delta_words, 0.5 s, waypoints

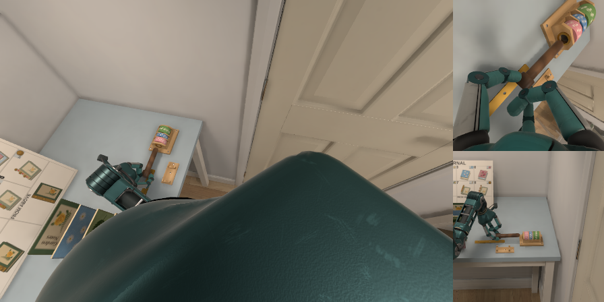R -299 688 268, 28 82 49, 92 -38 12, 28, tips 0 -23 142, -19 -11 99, -20 12 154. Base. Camera 728, 0 89 46, 100 0 0

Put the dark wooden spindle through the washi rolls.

R right 6 away 24 tipaway 0 close 14t500508496i500500500m515491493
